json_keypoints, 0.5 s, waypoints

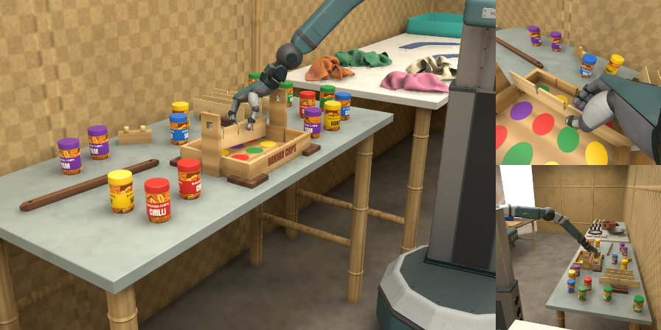R 464 -634 82, 48 5 -88, -11 -99 -12, 27, tips 16 25 124, 21 67 125, 4 67 126. Base. Camera 1841 33 572, -84 -40 -37, -42 91 -1
{"arm": {"points": [406.5, -640.6, 187.1, 466.5, -610.8, 84.8, 461.3, -657.2, 79.0], "thumb": [15.6, 25.0, 124.3], "index": [20.9, 66.8, 125.3], "middle": [3.7, 67.2, 125.8]}, "base": [0.0, 0.0, 0.000]}

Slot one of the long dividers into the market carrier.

{"arm": {"points": [406.8, -639.7, 189.6, 466.5, -610.5, 87.1, 461.5, -655.4, 81.5], "thumb": [15.4, 25.8, 124.4], "index": [20.9, 66.8, 125.2], "middle": [3.4, 67.9, 125.8]}}
